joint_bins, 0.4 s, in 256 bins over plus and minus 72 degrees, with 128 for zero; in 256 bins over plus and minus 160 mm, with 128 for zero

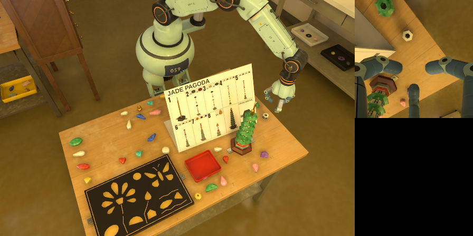R joints -24 48 71 -4 54 7, 552 254 136, 0 0 -100, 94 33 0, 39, tips 0 -27 132, 24 14 132, -24 14 132. Torso joints 270. Base. Camera 1027 -472 1029, -55 26 -79, 45 89 -2

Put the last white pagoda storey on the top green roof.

126 134 137 126 112 111 70 128 128 128 128 128 128 128 128 128 128 128 128 128
